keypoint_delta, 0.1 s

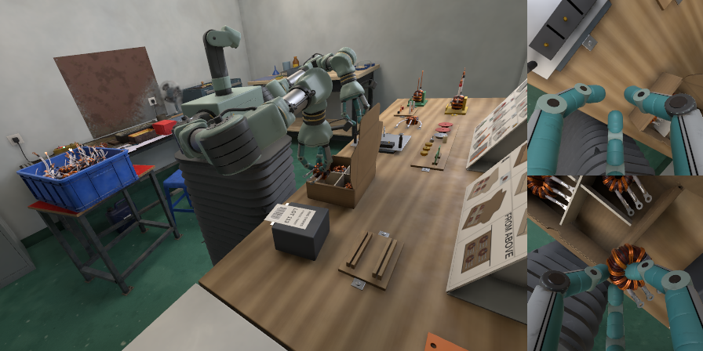R 109 340 681, 3 98 19, -49 18 -85, 16, tips 0 -15 145, 16 10 146, -13 8 146. L 332 320 983, 15 93 -33, 54 -35 -77, 25, tips 0 20 147, 18 -10 146, -18 -10 147. Base. Camera 472, -7 46 89, 99 16 0

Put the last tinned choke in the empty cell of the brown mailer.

R516508534493500496516497518t502511494i478489486m516496492 L500500500502498497497502504t500500500i500500500m500500500 B500500500
